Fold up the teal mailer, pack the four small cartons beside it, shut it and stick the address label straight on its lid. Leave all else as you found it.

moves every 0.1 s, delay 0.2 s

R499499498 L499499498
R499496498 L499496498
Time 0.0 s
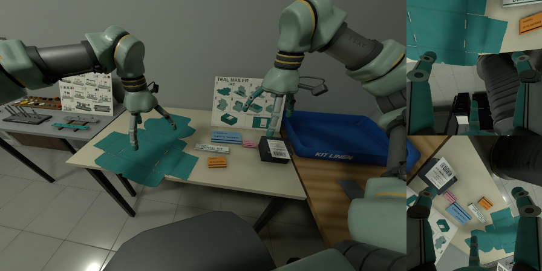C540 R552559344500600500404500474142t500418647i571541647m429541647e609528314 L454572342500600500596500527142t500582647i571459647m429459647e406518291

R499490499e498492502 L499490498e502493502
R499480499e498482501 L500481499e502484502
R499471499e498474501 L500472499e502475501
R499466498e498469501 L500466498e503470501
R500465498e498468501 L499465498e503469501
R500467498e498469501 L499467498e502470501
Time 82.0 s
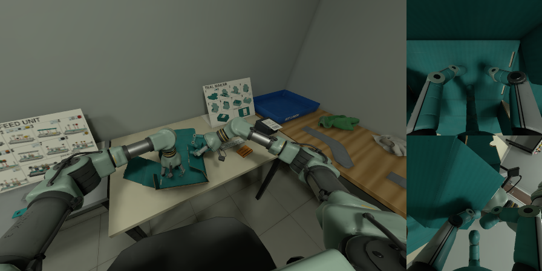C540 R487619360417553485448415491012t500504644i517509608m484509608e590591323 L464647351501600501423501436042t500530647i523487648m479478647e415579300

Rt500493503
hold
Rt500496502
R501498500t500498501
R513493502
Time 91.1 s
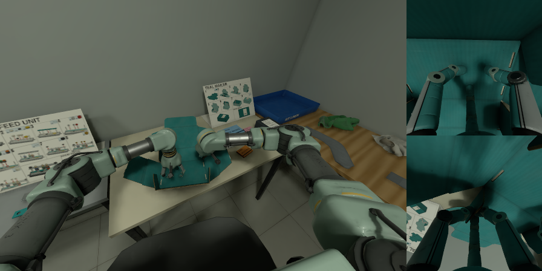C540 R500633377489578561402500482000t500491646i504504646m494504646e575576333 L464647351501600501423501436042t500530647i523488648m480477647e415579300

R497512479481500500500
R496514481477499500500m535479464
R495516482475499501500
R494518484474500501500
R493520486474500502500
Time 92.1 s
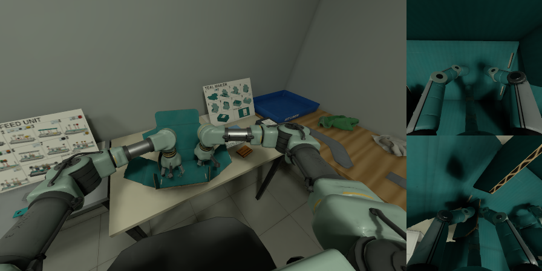C540 R498640365487597521402490484000t500494644i503505645m494503645e573574335 L464648351500600501423501436038t500528647i520493646m480475647e415580301

Rt500526481 Lt500502501i507485499m493515498
Lt500506503i510488502m493509500
R499503498 Lt500510505i511495504m496499502
L500501498
L499488498
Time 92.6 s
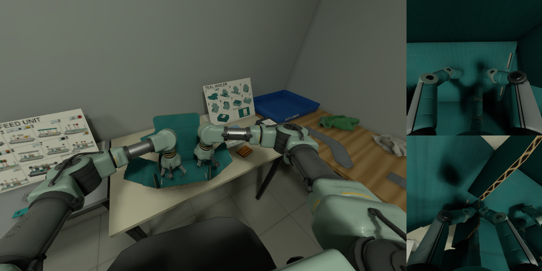C540 R498642365486597518402489485000t500494644i503505645m494503645e572575335 L463648351499600500423500436041t500524644i524478643m472498644e416580301

L499468497
L499445498t500501500i494513501m504492501
L499426499i493511500
L499419498i493508499
L494423495502505499500t500498499i498501499
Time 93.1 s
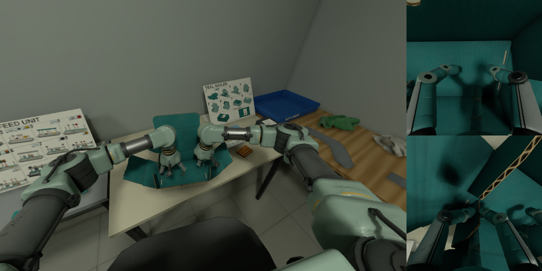C540 R498641364487598518402489485000t500494644i502506645m493504646e573574334 L464638350500600500423500436047t500531648i529482648m473489646e413570301

L484435490505514497500
L474451486508523495500i500499500
L466466483510529494500
L463476482511531493500
L462482481511532493500e452520465
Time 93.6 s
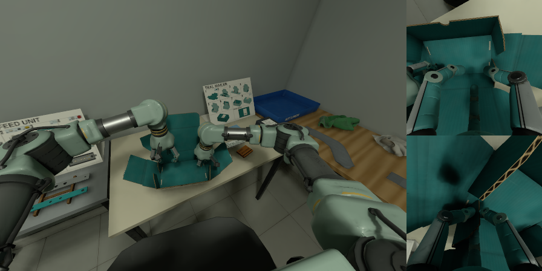C540 R498641364486597518402489485000t500494644i502507645m493504646e573574334 L459612347503600506414506449041t500528646i525486646m475486647e401557297

L463484481512532493500
L463484481512532493500
L463484481512532493500
L462485481512533493500
L457489481513531492500
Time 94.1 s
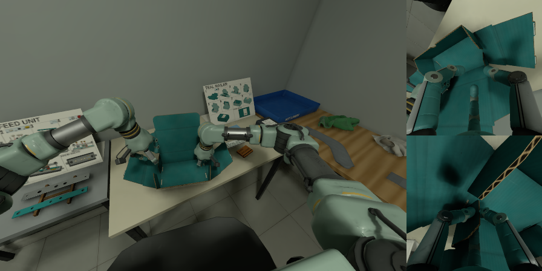C540 R498641364487597518402489485000t500494644i502507645m493504646e573574334 L445605341518597517402520491041t500528646i524486647m475486647e383564282

L449495481514527488500
L439504481514519484500
L430515482513510479500
L425523483513502476500e476539425
L422528485512498474500
